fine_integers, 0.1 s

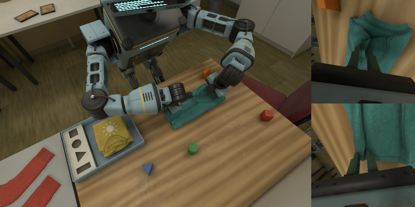R 443 -95 778, -39 1 -92, 92 -3 -39, 18. L 493 134 790, -40 0 -92, 92 -2 -40, 20. Base. Camera 813 -334 1456, -51 25 -83, 52 85 -6
44264,-9535,77823,-20321,-19705,4040,1800,49274,13413,79015,-20132,-19826,4152,1982,0,0,0

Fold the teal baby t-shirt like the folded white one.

44643,-9507,77870,-20976,-20356,2916,1800,48690,12970,79659,-20736,-20434,3113,1582,2,-7,0
